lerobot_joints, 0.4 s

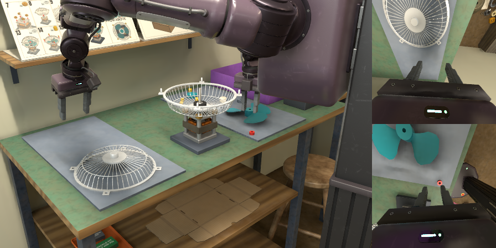R joints 102 69 -126 131 -68 -13 57, 319 -263 100, 0 0 -100, -100 -3 0, 33. L joints 109 44 -122 88 -58 6 -59, 609 258 197, 29 -7 -96, 23 97 0, 60. Torso joints 778. Base. Camera -218 866 589, 54 -74 -41, -81 -58 -1
{"right_j1.pos": 101.7, "right_j2.pos": 68.8, "right_j3.pos": -126.0, "right_j4.pos": 130.8, "right_j5.pos": -67.6, "right_j6.pos": -12.8, "right_j7.pos": 56.5, "right_grip.pos": 30, "left_j1.pos": 109.5, "left_j2.pos": 44.3, "left_j3.pos": -121.6, "left_j4.pos": 87.5, "left_j5.pos": -57.7, "left_j6.pos": 5.8, "left_j7.pos": -59.0, "left_grip.pos": 54, "t1.pos": 778.0, "forward.pos": 0.0, "left.pos": 0.0, "turn_left.pos": 0.0}

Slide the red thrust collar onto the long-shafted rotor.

{"right_j1.pos": 94.1, "right_j2.pos": 67.0, "right_j3.pos": -125.1, "right_j4.pos": 131.4, "right_j5.pos": -64.3, "right_j6.pos": -19.0, "right_j7.pos": 54.2, "right_grip.pos": 30, "left_j1.pos": 109.5, "left_j2.pos": 44.2, "left_j3.pos": -121.6, "left_j4.pos": 87.5, "left_j5.pos": -57.7, "left_j6.pos": 5.9, "left_j7.pos": -59.0, "left_grip.pos": 54, "t1.pos": 778.0, "forward.pos": 0.0, "left.pos": 0.0, "turn_left.pos": 0.0}
